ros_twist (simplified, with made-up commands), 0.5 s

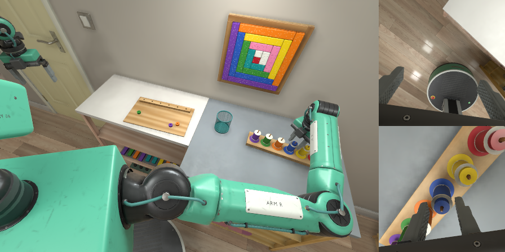R 276 -841 94, 1 -1 -100, -97 -25 0, 39. L 637 238 296, 0 0 -100, 0 -100 0, 110. Base. Camera -77 -271 753, 62 -13 -77, -17 -98 2

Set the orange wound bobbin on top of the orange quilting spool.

right_twist: {linear: {x: 0.025, y: 0.050, z: 0.070}, angular: {x: 0.00, y: 0.00, z: 0.00}}
right_gripper: {position: 0.039}
left_twist: {linear: {x: 0.000, y: 0.000, z: 0.000}, angular: {x: 0.00, y: 0.00, z: 0.00}}
left_gripper: {position: 0.110}
cmd_vel: {linear: {x: 0.000, y: 0.000}, angular: {z: 0.000}}
